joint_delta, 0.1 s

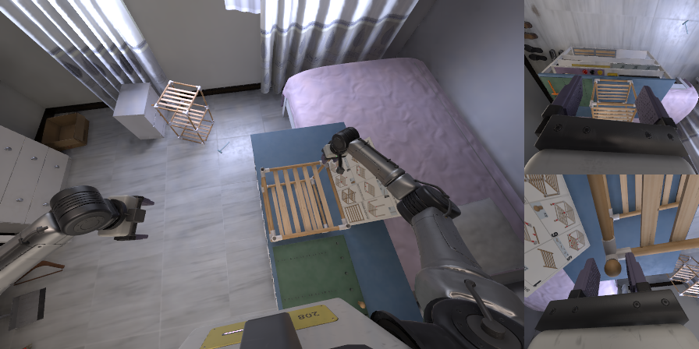R joints 35 44 -50 74 56 -77 -159, 525 -389 313, 0 1 -100, 1 100 1, 42. L joints 38 74 -49 136 75 -90 139, 337 322 544, 0 -5 -100, 99 -14 1, 84. Torso joints 721. Base. Camera 215 -10 1064, 36 -6 -93, -17 -98 0

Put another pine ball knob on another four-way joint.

R490549517603517452567508 L500500500500500500500500
